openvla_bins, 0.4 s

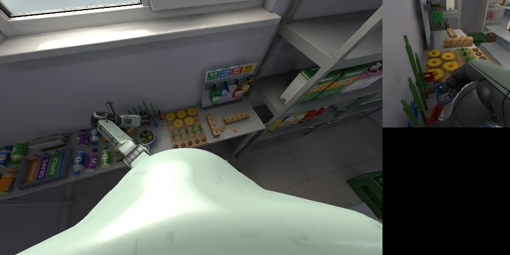R -354 -64 898, 5 -9 99, 99 14 -3, 59, tips 19 17 149, 31 95 150, 8 95 150, -14 49 79. Base. Camera 1679, 0 -50 -87

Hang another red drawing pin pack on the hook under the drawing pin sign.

127 129 132 128 126 127 130 128 128 128 128 128 128 128 128 128 128 128 128 128 128 128
